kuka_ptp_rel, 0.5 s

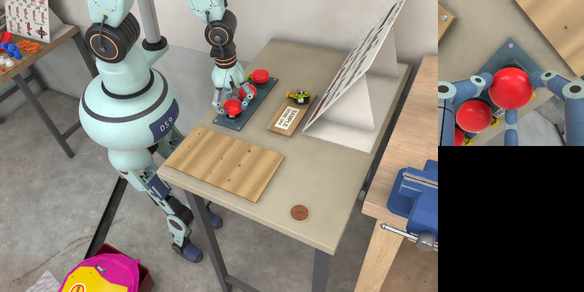R joints -15 15 140 -5 20 -173, 282 80 52, -2 0 -100, -98 -21 2, 52, tips 0 -34 146, 30 16 146, -29 17 147. Torso joints 287. Base. Camera 750 -600 744, -44 54 -72, 86 49 -16

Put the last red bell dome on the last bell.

PTP_REL {A1 0.08, A2 1.61, A3 0.00, A4 -0.38, A5 -1.60, A6 0.32}
GRIP(37.5)
